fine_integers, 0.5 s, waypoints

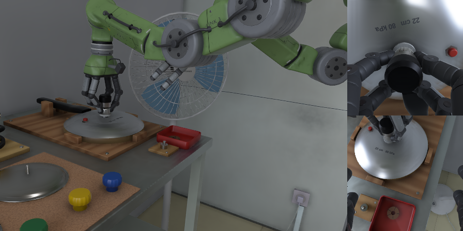R 464 -17 163, 60 22 -77, 35 -94 0, 126, tips 18 -74 146, 18 74 146, -18 74 146, -18 -74 146. L 611 75 64, 0 0 -100, 24 97 0, 18, tips 18 16 147, 18 -19 146, -18 -5 142, -18 5 142. Base. Camera 38 738 321, 44 -85 -30, -88 -48 8
46369,-1664,16336,-28019,-5000,-10167,12610,1842,-7414,14648,1842,7368,14641,-1842,7404,14634,-1842,-7395,14635,61126,7537,6440,-3828,-31128,-48,1849,1823,1571,14656,1842,-1878,14634,-1842,-475,14182,-1842,481,14197,0,0,0

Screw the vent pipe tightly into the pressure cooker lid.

46280,-1725,16294,-28117,-5010,-9972,12610,1842,-7384,14581,1842,7406,14627,-1842,7430,14625,-1842,-7290,14695,59736,6326,6440,-19477,-24621,33,342,1823,-1480,13005,1842,2327,12130,-1842,2225,12431,-1842,-2274,12340,68,-39,-3
